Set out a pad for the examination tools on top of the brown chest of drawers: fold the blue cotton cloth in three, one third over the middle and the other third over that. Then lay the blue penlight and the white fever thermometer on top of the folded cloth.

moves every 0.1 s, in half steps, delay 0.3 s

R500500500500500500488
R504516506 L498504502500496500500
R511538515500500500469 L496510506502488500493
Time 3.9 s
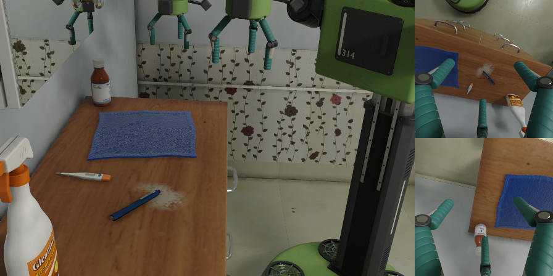C527 R479598587500600500567500426102e533530631 L521572476500600500567500426102e588529464

R520570528 L489522513504478502500
R527596536500500500469 L482532521506466502490
R529612534 L476542526508456505500
R524618522500500500479 L474548528510448505495
R510604499502492500500 L472552528509446507500
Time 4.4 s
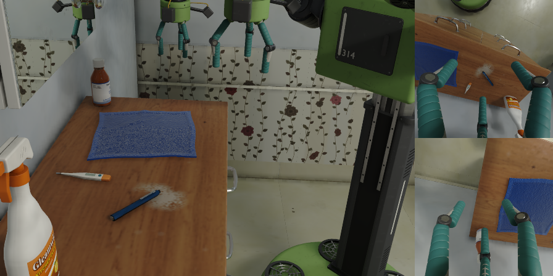C527 R481606590500600500567500426067e534532632 L519575477499600501573501432093e588529464

R494578475504480502500 L472552528510444505495
R480550454508464505500 L470550528510444505500
R471526441511448509500 L471552530510444505495
R467512435513442509500 L474546528507450507500
R465502431511446509500 L478540524508456505500
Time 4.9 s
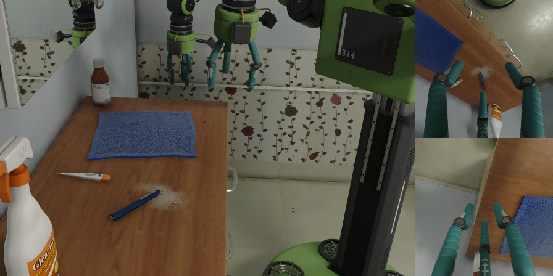C527 R484628591499600501572501431039e530538634 L514585483494600507594508466079e585533464

R464498429509454507500 L480534518508462505500e493504507
R461496431509460507500 L483532517506466502494
R465496439508464505500 L483528515506470504500
R466496445508468505500 L485526517504472502500
R468494445508468505500 L487524515506472502500
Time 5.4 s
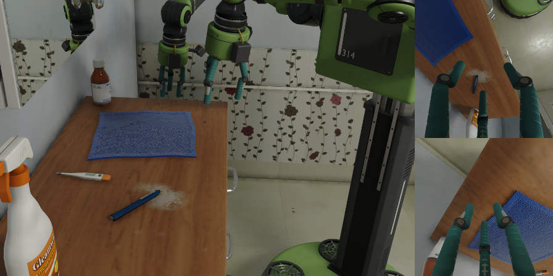C527 R477630576492599508593511465039e518555630 L508595488488599510599512502071e583537465

R467494433507464507500 L487528515506470502495
R457494412509454507500e457550408 L480536518508460505500
R448492393513442509500e450522396 L474544524508452505494
R439490383515436509500e449500389 L470550528508446505500
R437490383515434511500 L470552528510444505495
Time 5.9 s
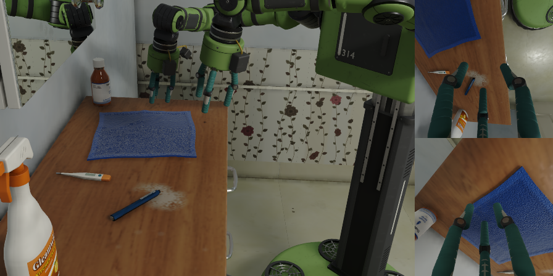C527 R470630565487599511598515488039e511588619 L505600491484598510596513523062e581538467

R437490383513434511500 L472552528509444507500
R439490383513434509500 L474548526509444507495e482522521
R437490383513434509500 L478542522509446507500e485524513
R437492383513434509500 L480538518509444507495e485526511
R437492381511434511500 L485532515509444507500e487524507
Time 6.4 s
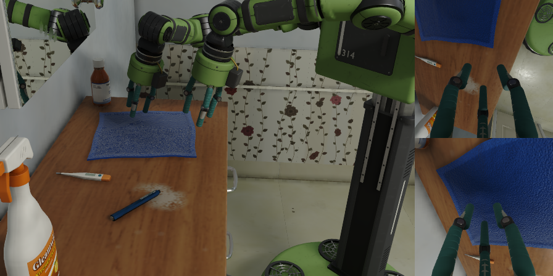C527 R456627537474596512589520540039e501591594 L498612498476597508577514563048e577541472

R445494389511434511500 L487532515508450505500e489526509
R455498412511434511500 L487538515506464502500e487532511
R463508433511440509500 L485546517504478502500e483544513
R467524441507460507500 L485556517e483554511
R470540447 L487560515e485560507
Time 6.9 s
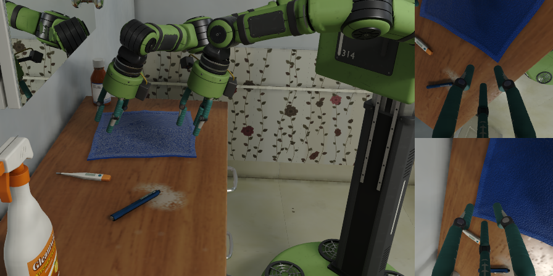C527 R443625512463593506557518580039e498587570 L494620502470595503545512589040e575547474

R479552460 L491560507e488556505
R488552477498500500500 L496548504
R496538494 L498528502
hold
L500502500
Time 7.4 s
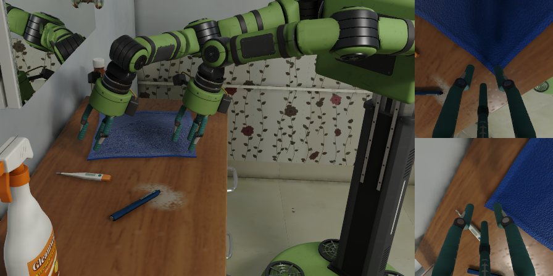C527 R437631500459591502537515592039e500585557 L492633504469595502539511592040e571558477

R500500500
hold
hold
R498514498 L496512496
R496526496 L495524494
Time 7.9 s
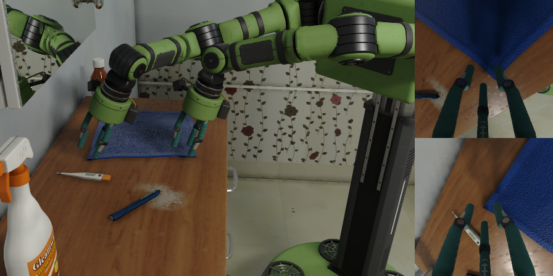C527 R437635500459591501537516592039e501587556 L492635505469595502539511591040e571561477

R498530496 L495530494e498532500
R498524496 L496524496e500530496
R498518500 L498518498
R500514500 L500514498
R500516500
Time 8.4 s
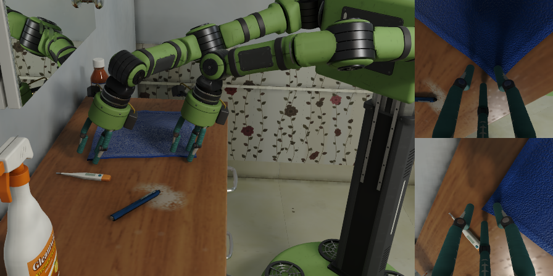C527 R436639499459591501537516592039e502588554 L491639504469595502539511591040e571564477

hold
hold
R502514500502500498487 L502514500500500498486
R504514500502500498475 L504512500500500498474
R506516502 L508514501
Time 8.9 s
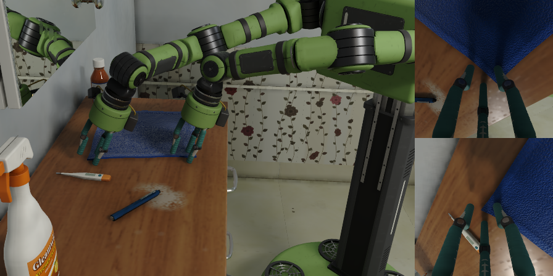C527 R436639499458591500537517591039e502588554 L491639503468595502539511591040e571566477

R504514504500500498475 L506512498500500500478
R506514502 L506512498
R506512498 L506510498
L506510498
hold
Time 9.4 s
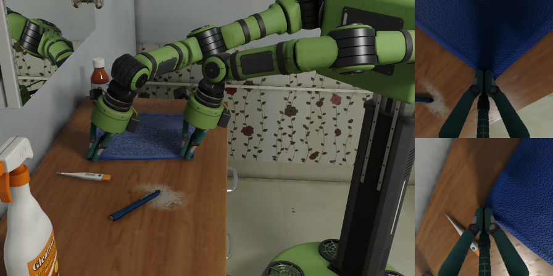C527 R438640499459591501537516592005e502589555 L492640504468595502539511592005e571566476

hold
R499500486 L502498478
R498490472 L500488456
R499488468 L497488440
R498490478 L497490438
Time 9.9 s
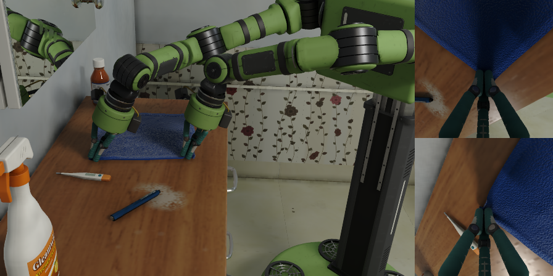C527 R438640499458591501537516592004e502590556 L492640504467595502539511592004e571565475

R501496492 L498496432
L496498425
R498496498 L496498427
R498494496500502500500 L498494446500502500500
R501478508500506500500 L502480480500506500500
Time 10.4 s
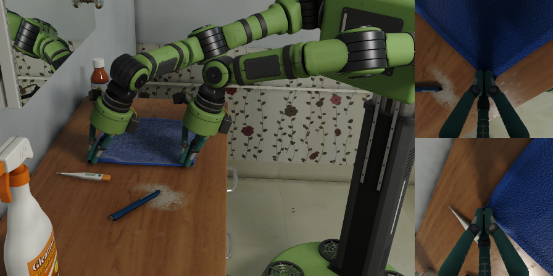C527 R438638494459591501537516592004e503587550 L492638491468595502539511591004e573565469

R506462527500512500500 L505462510500512500500
R508452545500516502500 L509452539498516498500
R510454555500520500500 L510452553498520498500
R511462563500522500500 L513462563500522498500
R510472569500526500500 L513470567500524500500
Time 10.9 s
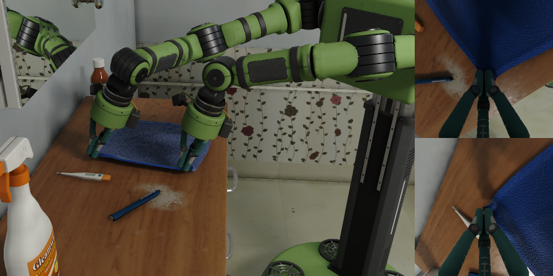C527 R439634496459591502541516590004e503586551 L492634484468595504543511590004e576564464

R512488573502526500500 L514488571500526500500
R514502575502526500500 L514502573500526500500
R512520573500522498500 L514520571500522500500
R511532567500518498500 L513532563500516500500
R509542559 L512542555500510500500
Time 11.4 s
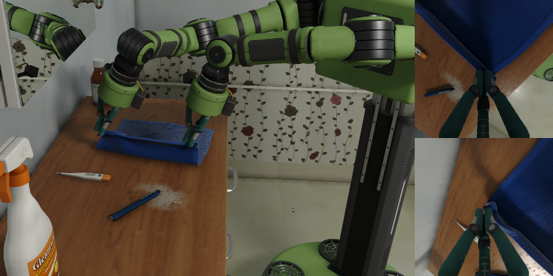C527 R441627510460591509555516582004e499587563 L495627498470595508558511581004e575559466

R510544549 L508544545
R505532533 L506532531
L503516514
R500504504
hold
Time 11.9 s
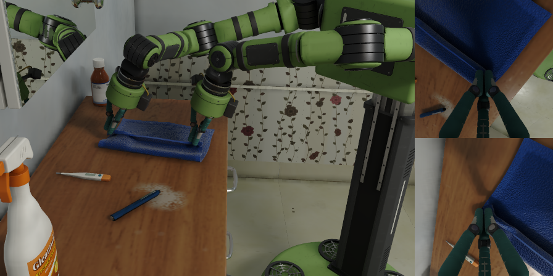C527 R444635523461591513563516576004e499591576 L497635511471595511565511575004e573562471

hold
hold
R500500500500502500530 L500500500500500500530
R500500500
hold
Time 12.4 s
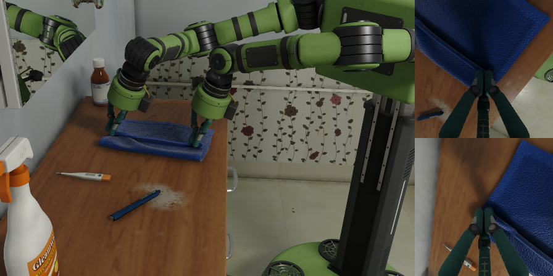C527 R444636524462591513563516576004e499592578 L497636512471595511565511575004e572563472

hold
hold
hold
R500496500 L500496502
R502472504 L502478502
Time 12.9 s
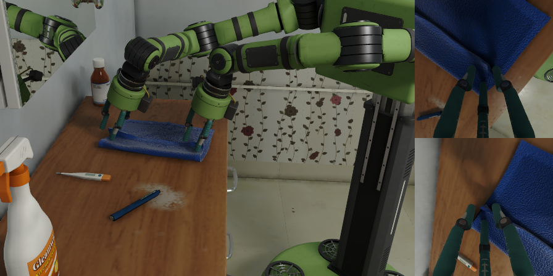C527 R444636525462591514564516575034e499592578 L497636512471595511565511575034e572563472

R503448512 L501456508
R508440529493512493500 L506444523500504504500
R514454545485524483503 L510446545499510508503
R520476570478540472500 L516464574499518516500
R525494584473548466504 L516482594498526522500
R525506588469552463500 L520500604496532528500
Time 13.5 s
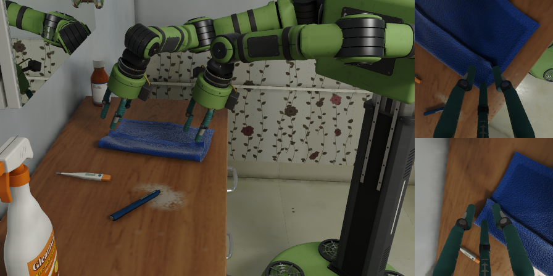C527 R445628527464592513567516573034e499589579 L498629514470595512566512574035e573559472

R524512580469552463500e512496571 L520510600496532530500
R521524568474544470500e515498565 L519526584498524522500e490508525
R517536558484532477500 L515538561501514512500e489538515
R513550541491516487500 L509550537e487562509
R506556525 L503548518e492564501
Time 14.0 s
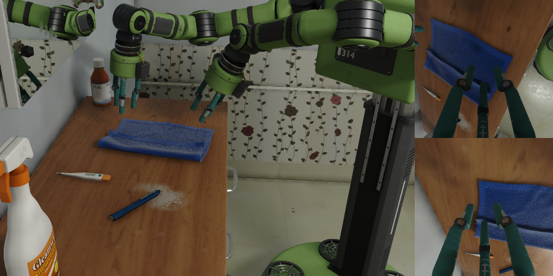C527 R450627545491600500591508541038e500588593 L502626534456588517576527559037e572553476

R503542512 L499534508e496544500
L500516502e498522500
Le500506498
hold
hold
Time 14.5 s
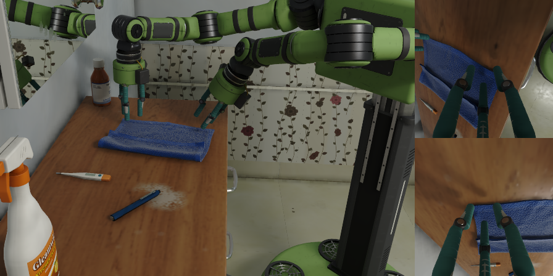C527 R452637552499600495595503531038e503590602 L503635541454587519578529556037e570563478

hold
hold
R498510506 L500508500
R497518514 L498518500e498522502
R497522514 L498524500e498530500
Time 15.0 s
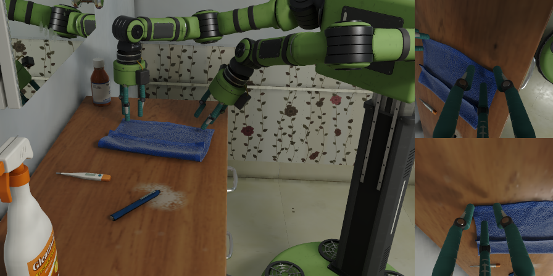C527 R452637552499600495595503531038e503590603 L503636541454587519578529556037e570564478

R499520508 L498520502e502532496
R500512502 L498512500e500518500
R500506500 Le502510496
hold
hold
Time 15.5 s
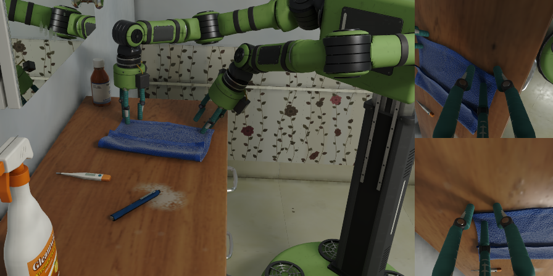C527 R452641554499600495595503531038e504591604 L503639541454587519577529556037e570568478

hold
R498506498502500500488 L502508498500500500489
R498506496502500500476 L504508496500500500477
R498506494 L506510495
R498508496502500498490 L504510496500500500490
R498508496500500498493 L504508496500500498493
